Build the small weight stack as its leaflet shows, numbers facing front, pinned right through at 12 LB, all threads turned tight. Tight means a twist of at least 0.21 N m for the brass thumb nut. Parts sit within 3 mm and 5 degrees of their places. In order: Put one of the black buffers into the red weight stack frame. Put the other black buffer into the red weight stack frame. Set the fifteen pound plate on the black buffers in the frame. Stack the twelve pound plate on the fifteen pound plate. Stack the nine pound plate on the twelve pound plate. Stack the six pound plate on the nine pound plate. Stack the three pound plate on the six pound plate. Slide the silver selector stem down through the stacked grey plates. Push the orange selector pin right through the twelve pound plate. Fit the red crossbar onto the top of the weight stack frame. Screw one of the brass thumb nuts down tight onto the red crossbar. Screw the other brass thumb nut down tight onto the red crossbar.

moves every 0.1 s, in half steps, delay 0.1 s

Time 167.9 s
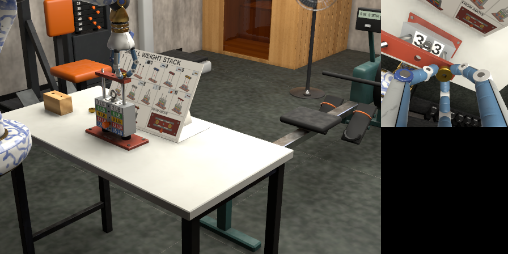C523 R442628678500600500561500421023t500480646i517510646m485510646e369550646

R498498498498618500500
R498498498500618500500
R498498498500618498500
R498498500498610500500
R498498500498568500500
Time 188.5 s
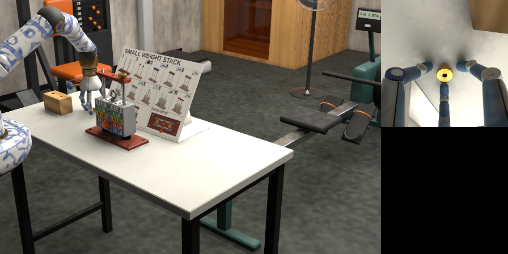C523 R399689754500600501504499600047t500469646i528516646m473515646e382584686

Rt500504500i497498500
Rt500504501i497498501m503498501
Rt500504501i497498501m503498501
Rt500505500i496498500m504498500
Rt500506500i495497500m505497500
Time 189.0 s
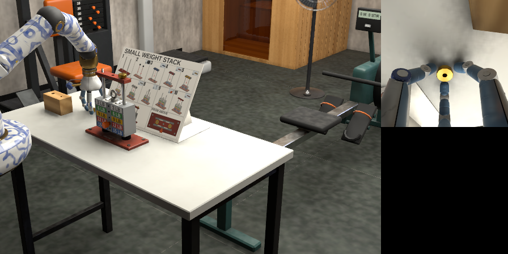C523 R399689754500600501504499600036t500476647i523513647m477513647e382584686

Rt500506500i495497500m505497500
Rt500501500i499500500m504497500
Rm505497500
Rt500503499i497498499m502499499
Rt500510496i489493495m509495495
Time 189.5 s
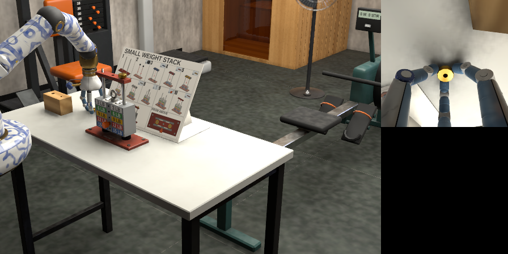C523 R399689754500600501504499600028t500479647i521512647m483510647e382584686

Rt500517493i481489491m516491491
R502490500500498500500t500519491i478487488m520489488
R503462495500492500500
R505434485500480500500t500513494i483488491m515491492
R512412465498458500500m514491492
